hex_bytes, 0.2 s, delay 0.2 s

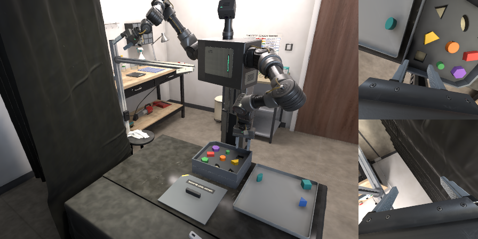R -381 158 1455, -86 50 7, -31 -41 -86, 110. L 325 677 1038, 0 100 0, -91 0 42, 49. Base. Camera 815, -2 43 90, 100 4 0

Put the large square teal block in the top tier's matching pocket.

8008008008008008000008795A77FE8037FE7768E9800800800
